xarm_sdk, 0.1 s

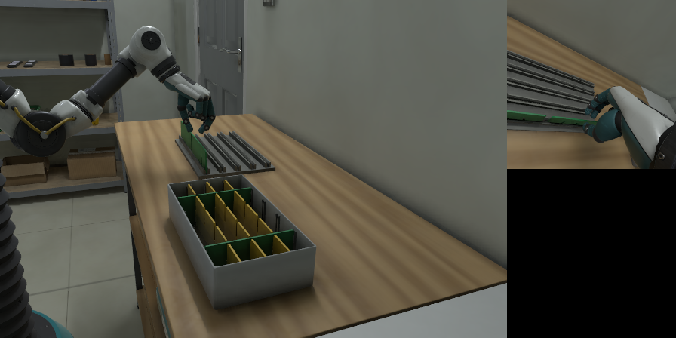R 537 -363 106, 0 -1 -100, 67 -74 1, 14, tips 15 32 124, 24 61 125, 6 61 125, -10 40 66, -21 39 60. Base. Camera -80 -1157 375, 68 65 -35, 70 -72 2
arm.set_servo_cartesian([536.9, -362.7, 106.2, 179.6, 0.5, 42.4])
arm.set_gripper_position(127)
arm.move_thumb(14.6, 32.0, 124.3)
arm.move_index(23.6, 61.4, 125.3)
arm.move_middle(6.4, 61.4, 125.1)
arm.move_ring(-9.8, 40.5, 65.6)
arm.move_little(-21.0, 38.7, 59.6)
base.move(0.0, 0.0, 0.0)

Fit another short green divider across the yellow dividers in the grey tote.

arm.set_servo_cartesian([563.2, -309.7, 106.3, 180.1, 0.2, 50.4])
arm.move_middle(6.4, 61.7, 125.2)
arm.move_ring(-9.9, 40.5, 65.8)
arm.move_little(-20.6, 38.7, 59.5)
